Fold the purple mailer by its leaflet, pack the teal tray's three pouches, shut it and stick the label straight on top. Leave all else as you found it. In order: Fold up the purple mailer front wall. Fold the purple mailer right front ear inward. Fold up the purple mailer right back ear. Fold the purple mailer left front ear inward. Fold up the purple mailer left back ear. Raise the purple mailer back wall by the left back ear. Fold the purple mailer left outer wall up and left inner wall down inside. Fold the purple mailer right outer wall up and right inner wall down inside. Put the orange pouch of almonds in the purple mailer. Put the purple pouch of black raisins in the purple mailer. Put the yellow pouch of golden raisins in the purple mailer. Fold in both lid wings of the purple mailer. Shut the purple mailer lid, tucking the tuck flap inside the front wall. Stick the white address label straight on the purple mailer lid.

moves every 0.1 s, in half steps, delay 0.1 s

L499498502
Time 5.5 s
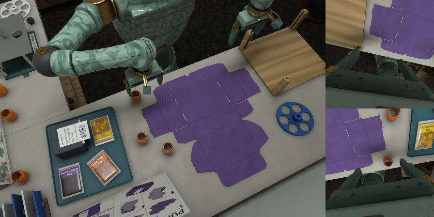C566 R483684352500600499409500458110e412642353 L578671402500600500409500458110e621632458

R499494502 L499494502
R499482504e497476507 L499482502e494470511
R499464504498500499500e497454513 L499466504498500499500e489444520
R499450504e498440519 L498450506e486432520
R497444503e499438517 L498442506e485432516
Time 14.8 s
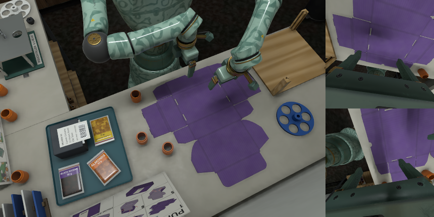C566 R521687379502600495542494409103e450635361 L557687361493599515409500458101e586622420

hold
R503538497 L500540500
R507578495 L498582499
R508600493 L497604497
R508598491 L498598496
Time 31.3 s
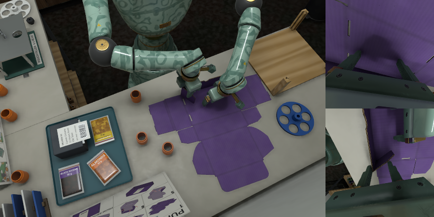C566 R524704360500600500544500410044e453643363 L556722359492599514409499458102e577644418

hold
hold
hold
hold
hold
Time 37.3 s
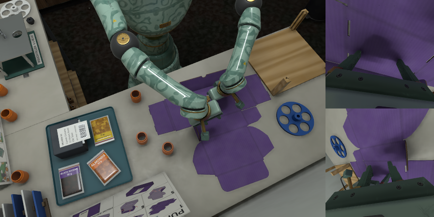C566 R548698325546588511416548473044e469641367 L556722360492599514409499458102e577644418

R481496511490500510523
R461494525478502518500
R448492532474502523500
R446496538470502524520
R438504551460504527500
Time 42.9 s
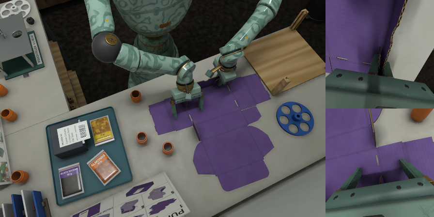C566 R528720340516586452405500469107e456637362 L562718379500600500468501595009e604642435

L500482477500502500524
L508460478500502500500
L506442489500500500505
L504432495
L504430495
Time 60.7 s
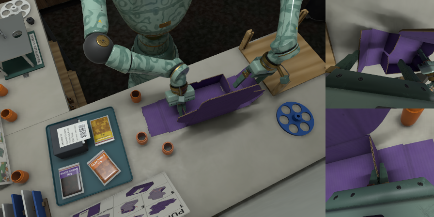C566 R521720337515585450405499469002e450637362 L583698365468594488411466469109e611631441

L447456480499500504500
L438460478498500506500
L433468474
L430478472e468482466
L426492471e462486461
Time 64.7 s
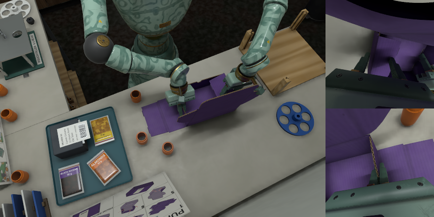C566 R521720337515585450405499469002e451637362 L567708359486598490407483468055e599633429

L503530500462496464492
L504528501468494464500
L504526501471492466491
R500518503 L506520502479492475500
R502510504502500501513 L500516503490494487490
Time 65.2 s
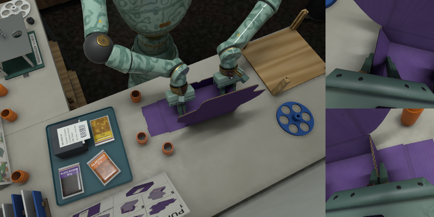C566 R521720337515585450405499469002e450637362 L569715360519589459406504466035e600630430

R503504503 L500510503498498496490
R502498501 L503508500500500500490
L508508499500500503490
L516508500499502504490
R500498500 L518510499500502503491
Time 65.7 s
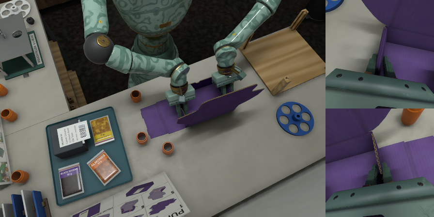C566 R521719338515586451405499469015e450637362 L570717360521586454406504465019e601631430

L513510500500500500500
L507514501501500498497
L504520501
L504522501
hold
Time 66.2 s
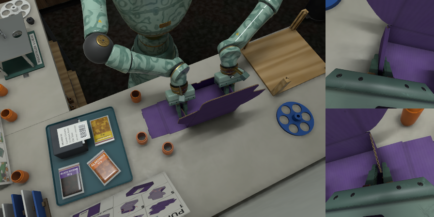C566 R521719338515586451405499469015e450637362 L572718360517586452406501467010e603633433

hold
hold
hold
hold
hold
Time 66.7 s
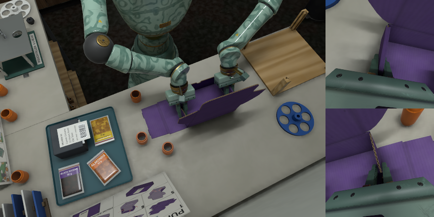C566 R521719338515586451405499469015e450637362 L572718360517586453406501467009e603633432

R503500500
hold
hold
hold
L504516501503498497500
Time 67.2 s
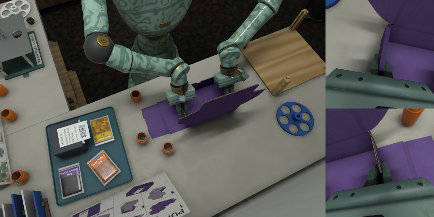C566 R522719338515586451405499469015e451637362 L572719360517587453406501467009e603633432

L504518501502498494500
L507520501503496493500
L507522501502496491503
hold
hold
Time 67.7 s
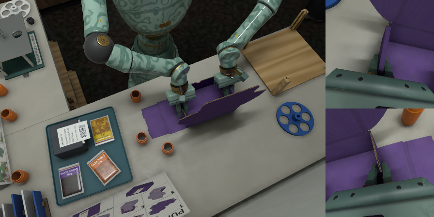C566 R522719338515586451405499469015e451637362 L572719360519587454406503466013e602633432

L506522499501496496500
L506524499
L506524499
L506526499
L504526498498498496500
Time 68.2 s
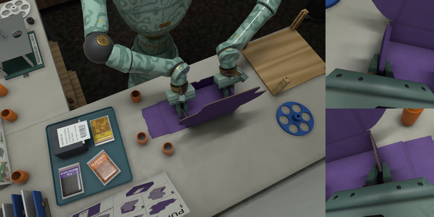C566 R522719338515586451405499469015e451637362 L572719360520587456406504466013e601633431

L504526498497498497500
hold
hold
hold
R501502498 L505514497495498496487
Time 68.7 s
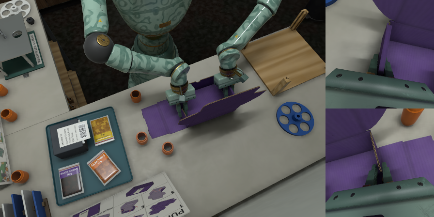C566 R522719338515586451405499469015e451637362 L572720360519588456406503466013e601633431

L505506497
R500500500 L507510498e494504495
R497490503500500500506 L507516498
R489456527503498500500 L507518498
R480422543512496502521
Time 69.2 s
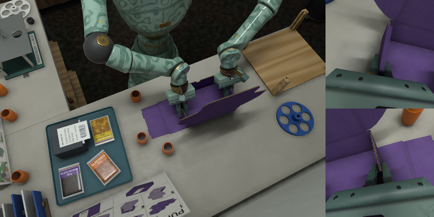C566 R521718338515586451405499469015e450636361 L571720360517588456406500465009e602633432

R470412527529498508500 L507518498496500489500
R461420497547498515531
R439454471551498513500
R414492456546498509532
R405530452542500506500
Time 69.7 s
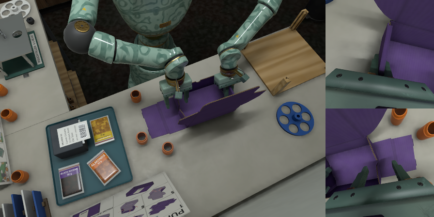C566 R512700341509597477406501467067e439623360 L571720360516588456406500466009e602633431

R417552456537500505513
R450578473525500505500
R480594489
R497576500
R502546501e509520502 L508518499
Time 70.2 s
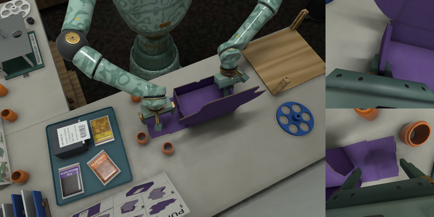C566 R495718333504600503406505468110e433637361 L571720360516588456406500466009e602633432

R503522500e507506501
R503512497e504502501
hold
R501510498
hold
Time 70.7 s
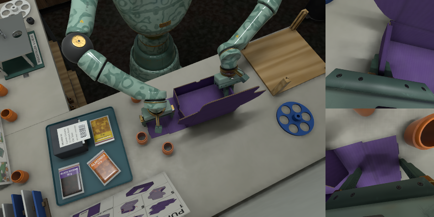C566 R495721333503600502405504468110e434637361 L571720360516588456406500466009e601633431

hold
R508506499501496496500
R514504501501494496500
R517504501
R516502500
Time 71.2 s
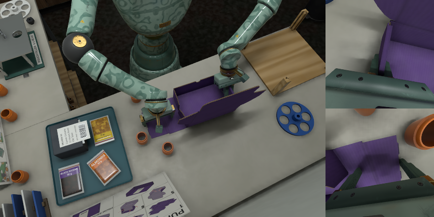C566 R495721333502600501406503467110e435637361 L571720360516588456406500466009e602633432

R514492501
R514480501
R516468503502498491500
R519462505504498488500
R521462506507500482500
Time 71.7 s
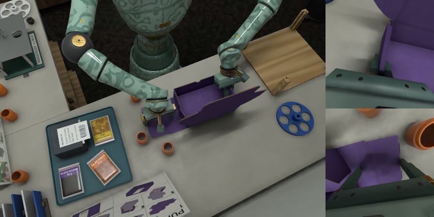C566 R496718333504600502406504466110e435635361 L572720360517588456406500465009e602633432

R525460507509500476500
R529460508511500468500
R534458512513500462500
R540464514512500466500
R547470518511500473500
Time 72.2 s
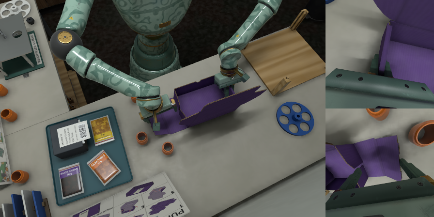C566 R499707334523597508409525467110e426634362 L572720361517588456406501465009e602633432

R552468519
R555462518504498488500
R553456517
R550450517502500494495
R553452517
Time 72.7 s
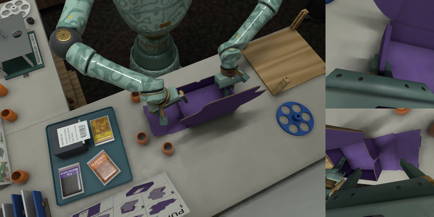C566 R510696338534593513412536468110e428631361 L572720360517588456406500466009e602633432

R559462519501500498490e543474494
R562472519
R562484522500500500492
R565498522499500502500
R565510522499500504494
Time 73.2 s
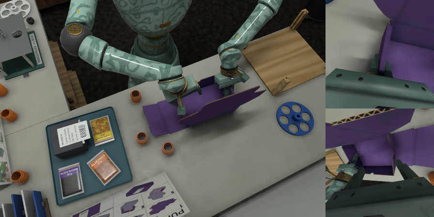C566 R525687343535593513413537468090e439626360 L572720360516588456406500466009e602633432

R560522521498500506500
R543524514497500507490
R489494488494500513500
R431460462492500519481
R395458451494500521500
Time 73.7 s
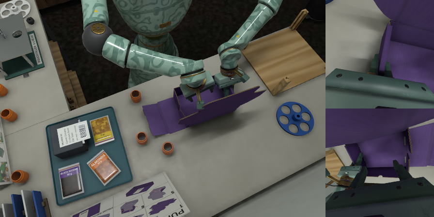C566 R536690347528595511410530467074e452625361 L572720360516588456406500466009e602633432

R386478454494498521481
R386490457494498521500e440472501
R393492460494500521500
R431496475
R473500489
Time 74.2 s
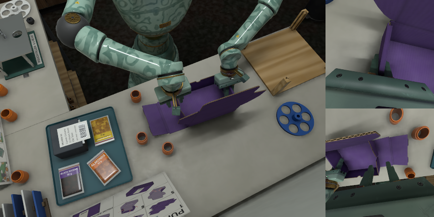C566 R508683335511599504407511466036e437617361 L572720360516588456406500466009e602633432

R497502497500498503500
hold
hold
R477536494501502498518
R452570489502502494535
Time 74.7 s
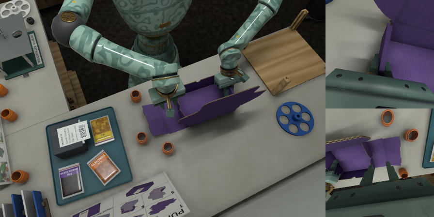C566 R505683334508600503407509465036e436617361 L571720360516588456406500466009e602633432

R439590487503500493500
R445588489502500491514
R467594494502500494500
R484596497502500494500
R500584500
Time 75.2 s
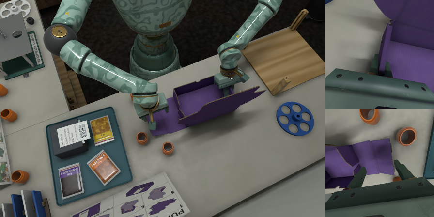C566 R493704331514599506407515466080e425630362 L571720360516588456406500466009e602633432

R506564502501502496500
R515536504
R519510505500500497500
R525480507502500488500
R529458508508500478500e483486502
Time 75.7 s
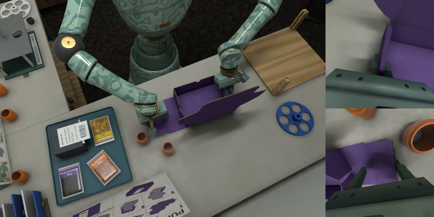C566 R494718332517598507407518466080e427638362 L571720360516588456406500466009e602633432

R534444509509500476500
R537442512508500481500
R540442511506500487500
R544444512504500488500
R547446515
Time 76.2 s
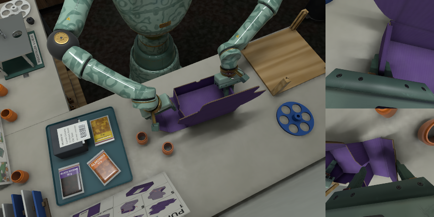C566 R503705335533594512412535468080e424634362 L571720360516588456406500466009e602633432

R550448515
R555456518
R563464520
R566474523
R568484521
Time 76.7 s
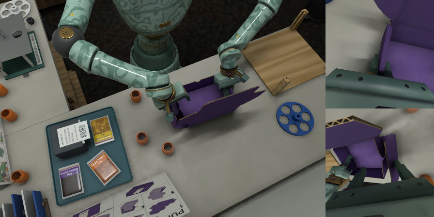C566 R516692340535593513413538468080e432629361 L571720360516588456406500466009e602633432

R565496522499500502500
R563506520499500504500
R557516518498500506500
R541516513497500507492
R490484490496500512500e514470501
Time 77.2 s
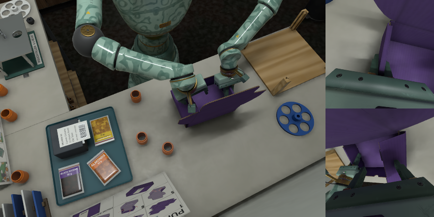C566 R534692346532594512412534468080e450628361 L571720360516588456406500466009e602633432

R441448465493500518481
R406450454494500521500
R393474457494500521482
R390488457494500521500
R396488460494498521500
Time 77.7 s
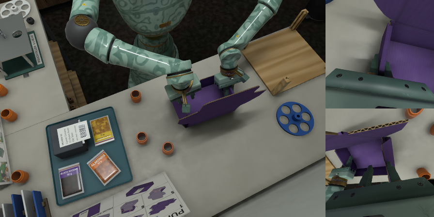C566 R519684339518598507408519467036e442619361 L571720360516588456406500466009e602633432

R433494474496498515500
R473498489
hold
hold
hold
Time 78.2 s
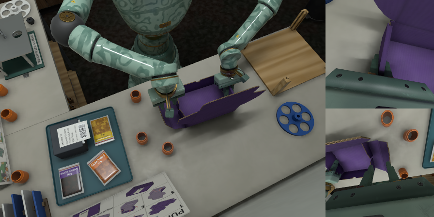C566 R505683334509600503407509466036e435616361 L571720360516588456406500466009e602633432

hold
R441508478499500504488
R391524460498500506500
R407578469499500504500
R474624491500500500524
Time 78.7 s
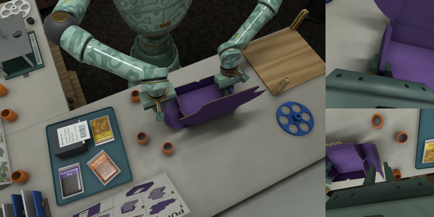C566 R493685330506600502406507466024e427618362 L571720360516588456406500466009e602633431

R544602515504500488500e528554491
R585546528509500476513
R587508529510502472500
R572500525509502474500
R560490521506500479500
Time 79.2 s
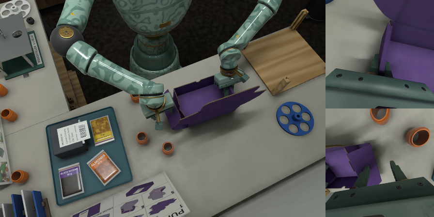C566 R501703333519598507408520467058e430629361 L572720360517588456406500466009e602633432

R558486521506500487504
R556488520503500493500
R550494517501500498506
R543502514499500504500
R537510512497500507505
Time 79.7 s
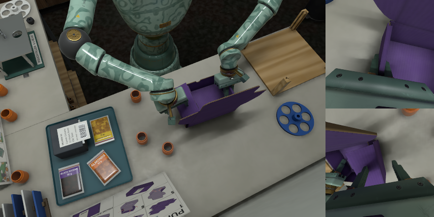C566 R517700338529595511410531468068e438631360 L571720360516588456406500466009e602633432

R529520508497500507500
R522526508498498509490
R515528504497498513500
R512530504490500515494
R509536502467502509500
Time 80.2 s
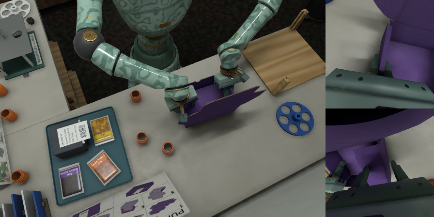C566 R523704341521597509409523467062e446632361 L571720360516588456406500466009e602633432

R503542500446502500494
R500538500443504500500
R494530501451506507491
R493526499456508510500
R491522498458510510490e543498507
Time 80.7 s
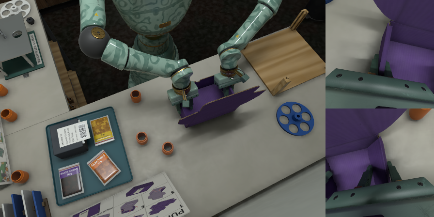C566 R523713341516594470407504465042e450629361 L571720360516588456406500466009e602633432

R491514495472508506491
R494510498489504504490
R494508498499502502490
R494506498503500497490
R491506492503498497490
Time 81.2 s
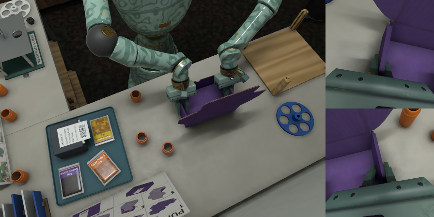C566 R521715340512586451405495468025e455629362 L571720360516588456406500466009e602633432

R489508488503498497490
R490510490501500498500
R495512491500502500497
R496516492
R498522493
